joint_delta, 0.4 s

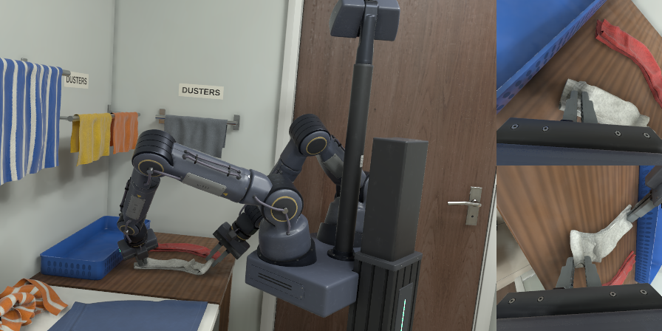R joints -90 80 -39 117 -15 -19 -25, 357 140 44, 55 28 -78, 70 36 62, 16. L joints 54 55 32 96 -8 19 -50, 524 291 22, 42 -48 -77, -35 -87 35, 6. Torso joints 538. Base. Camera -678 1130 552, 67 -73 -13, -73 -68 8

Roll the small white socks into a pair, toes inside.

R502499501500499499500492 L498502497498499498501503 B500500500
